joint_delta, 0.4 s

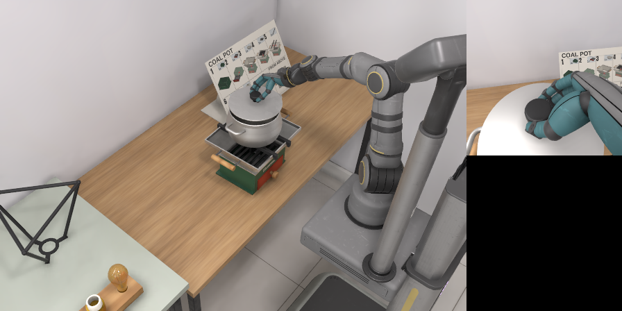R joints 51 15 31 110 60 29 -25, 549 -62 350, 26 66 -70, 88 -46 -10, 27, tips 12 17 104, 18 60 105, 3 52 105. Torso joints 576. Base. Camera -235 952 1396, 46 -52 -72, -76 -65 0

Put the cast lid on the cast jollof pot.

R515530518518556473422485t502517496i500489497m501495498 B500500500
